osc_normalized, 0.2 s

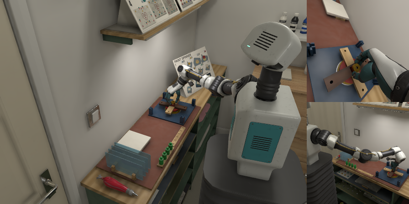R 420 -628 88, 0 0 -100, 87 50 0, 29, tips 15 25 124, 24 69 126, 6 69 125, -10 41 66, -21 40 59. Base. Camera 139 734 970, 25 -81 -54, -96 -29 -1

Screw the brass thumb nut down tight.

[0.000, -0.002, 0.001, 0.004, 0.000, -0.046, 0.58, 0.001, 0.025, -0.003, 0.000, -0.036, -0.006, 0.000, -0.031, 0.001, 0.000, 0.000, 0.000, 0.000, 0.000, 0.000, 0.000, 0.000, 0.000]
